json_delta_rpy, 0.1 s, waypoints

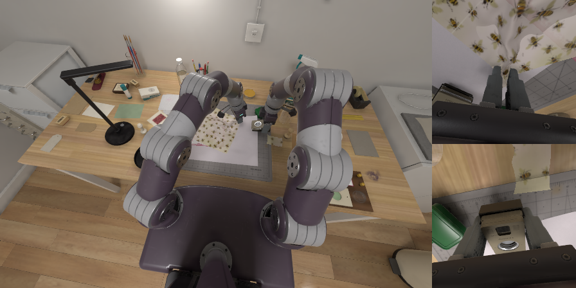R 507 -178 47, 0 -1 -100, -100 3 0, 56. L 547 -49 26, 12 -22 -97, 88 47 0, 12. Base. Camera 10 7 684, 49 6 -87, 13 -99 0

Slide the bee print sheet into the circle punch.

{"right": {"position": {"x": -0.1, "y": -0.1, "z": 0.4}, "rotation": {"roll": 0.0, "pitch": 0.0, "yaw": 0.3}, "grip": 0.49}, "left": {"position": {"x": 10.4, "y": 1.7, "z": 1.0}, "rotation": {"roll": -0.4, "pitch": -0.5, "yaw": 5.0}}}
